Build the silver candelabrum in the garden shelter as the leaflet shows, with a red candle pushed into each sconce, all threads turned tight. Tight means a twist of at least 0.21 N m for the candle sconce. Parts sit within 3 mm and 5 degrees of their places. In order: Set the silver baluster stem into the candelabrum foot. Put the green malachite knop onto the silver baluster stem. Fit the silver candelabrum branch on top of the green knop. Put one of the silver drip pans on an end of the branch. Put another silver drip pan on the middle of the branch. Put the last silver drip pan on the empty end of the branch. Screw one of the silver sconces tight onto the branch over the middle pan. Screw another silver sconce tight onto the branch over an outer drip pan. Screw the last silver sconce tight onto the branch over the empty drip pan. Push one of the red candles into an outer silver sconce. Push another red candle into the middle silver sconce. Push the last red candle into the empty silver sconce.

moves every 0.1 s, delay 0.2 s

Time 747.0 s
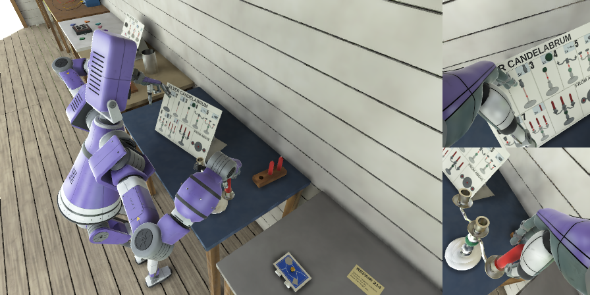C544 R505692403501600500534500594035t514522624i524572625m506572625r490541564e450676335 L416695544523594474423501436096t515512623i523399626m506394625r490460566e311650541

R500495500
R500487500
R500478500
R500472500
R506472501
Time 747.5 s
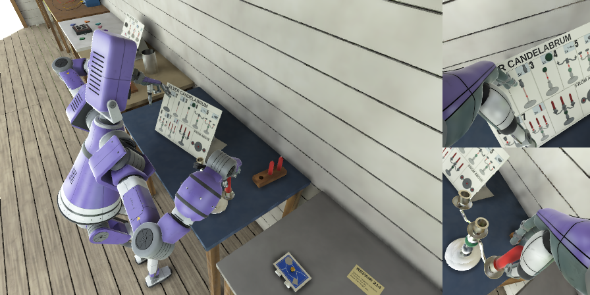C544 R505689403501600500534500594035t514522624i524572625m506572625r490540566e451675335 L416695544523594474423501436096t515512623i523399626m506394625r490460566e311650541

R514475501500501500500
R519482501500502500500
R520491501
R515497501
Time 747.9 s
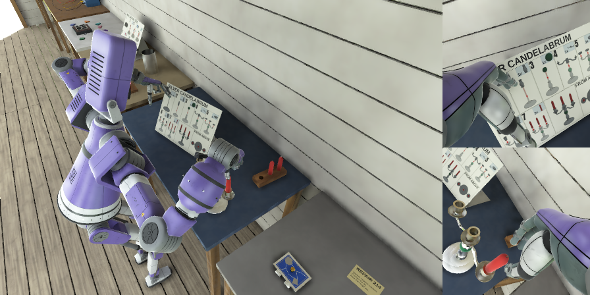C544 R508678403501600500534500594035t514522624i524572625m506572625r490540566e457671339 L416695544523594474423501436096t515512623i523399626m506394625r490460566e311650541

R507500501500500500500
R501500500
hold
hold
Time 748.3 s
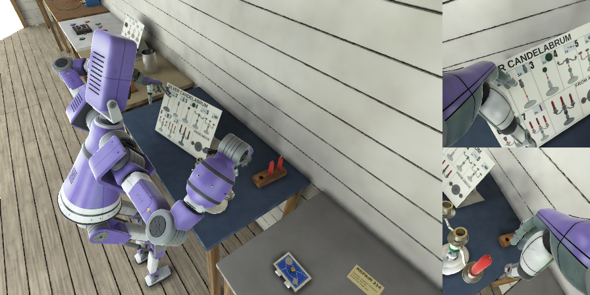C544 R514675403500600500535500594035t514522624i524572625m506572625r490540566e461668341 L417695544523594474423501436096t515512623i523399626m506394625r490460566e311650541

hold
hold
B500499498
B501495490
B503488478
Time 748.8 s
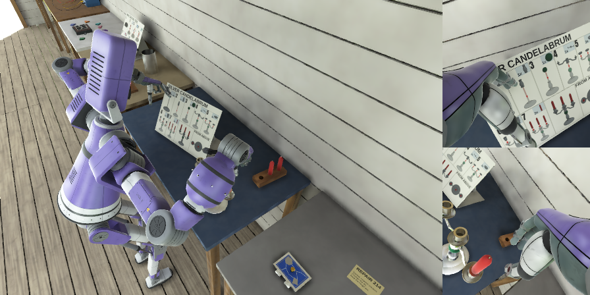C544 R514675403501600500535500594035t514522624i524572625m506572625r490540566e461668341 L417695544523594474423501436096t515512623i523399626m506394625r490460566e311650541

B505481465
B506476455
B506471445
B506468439
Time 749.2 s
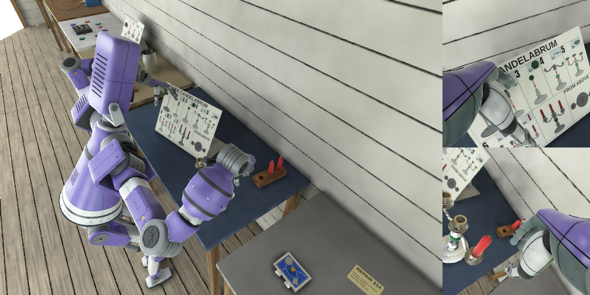C544 R515675389501600500542500591035t514522624i524572625m506572625r490540566e459668333 L429695537521594472418501442096t515512623i523399626m506394625r490460566e321650542

B507466436
B507465434
B507465433
B507468437
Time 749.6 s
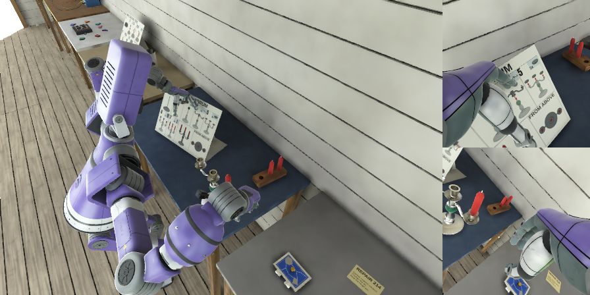C544 R514675353501600500558500581035t514522624i524572625m506572625r490540566e449668310 L457695515515594469409501458096t515512623i523399626m506394625r490460566e350651540

B506471443
B506474451
B505479461
B503486473
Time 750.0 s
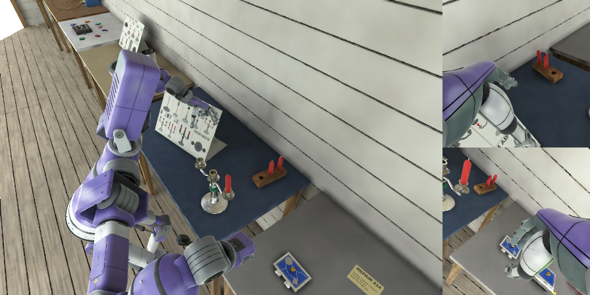C544 R506675319500600500572500569035t514522624i524572625m506572625r490540566e434668288 L480695488509594467403501476096t515512623i523399626m506394625r490460566e381651533

B502492485
hold
hold
hold
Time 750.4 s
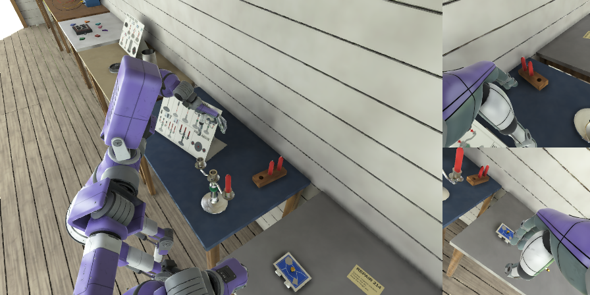C544 R502675306501600500577500564035t514522624i524572625m506572625r490540566e425668279 L488695477507594466401501483096t515512623i523399626m506394625r490460566e394651527

hold
hold
hold
hold
hold
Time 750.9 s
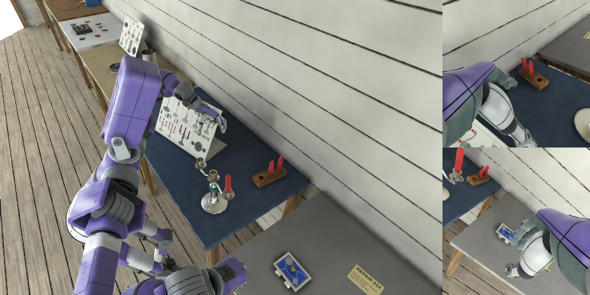C544 R502675306500600499577500564035t514522624i524572625m506572625r490540566e426668279 L488695477507594466402501483096t515512623i523399626m506394625r490460566e394650527

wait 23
L511495497501500500500t500490501i500503500m500506500
L522490494502500500500t500485501i500508500m500511500
L527495494503500501500t500485501i501507499m500512500e558573512
L526501495503499501500t500488500i501505498m500512500e561576501
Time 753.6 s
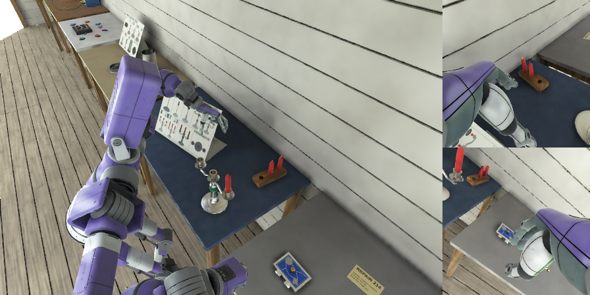C544 R502675306501600499577500564035t514522624i524572625m506572625r490540566e426668279 L491694476507594467401501483091t515506624i523402627m506397625r490460566e397653528

L525503494504500501500t500487500i500507499m500512500e555556492
L525504492504500501500t500487500i500511500m500512500e549538487
L534508490506500501500t500488500i500512500m500512500
L544513488507500501500t500492500i500512500m500512500
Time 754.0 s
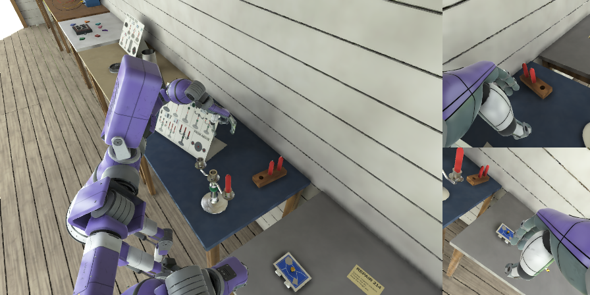C544 R502675307500600499577500564035t514522624i524572625m506572625r490540566e426668279 L502694474505596471402500483061t515488624i524412625m506413625r490460566e421680529

L548516486508500501500t500498500i500505500m500505500
L549517486508499501500t500498500i500505500m500505500
L548518487508499500500i500501500m500502500
L548519488508500500500t500494499i500504500m500504499r500499498
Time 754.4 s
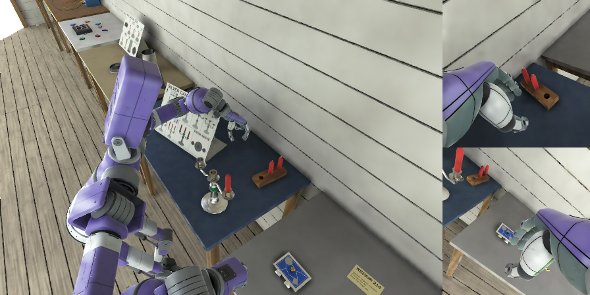C544 R502675307500600499577500564035t514522624i524572625m506572625r490540566e426668279 L520700469503598481402499482040t515480625i524424625m506425625r490460566e444691519

L549521488508500500500t500499500i500501500m500501500r500499500
L548521488507499500500t500501500i500502500r500500501
L546523488507499500500
L542523489507500500500
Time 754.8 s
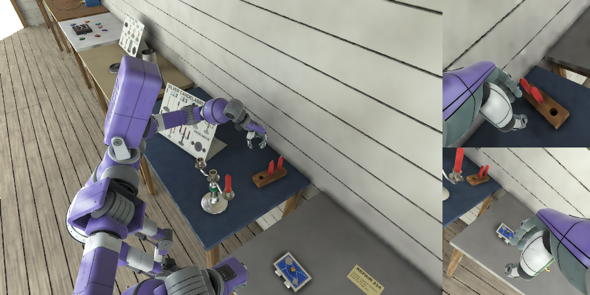C544 R502675307500600499577500564035t514522624i524572625m506572625r490540566e426668279 L541708464501600492402499482033t515476624i524427625m506428625r490459565e461694507

L534522492505500500500
L523520495503500499500
L512513499
hold
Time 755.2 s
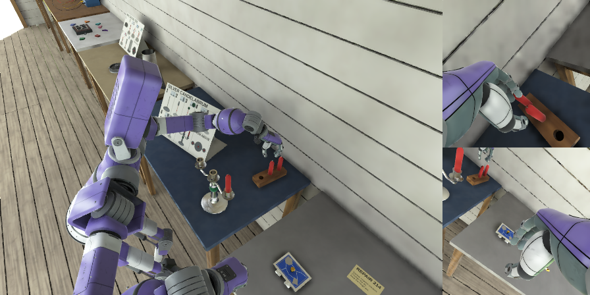C544 R502675306500600499577500564035t514522624i524572625m506572625r490540566e426668279 L557717460499600500402499481035t515478624i524428625m506428625r490460566e472694493

hold
hold
hold
hold
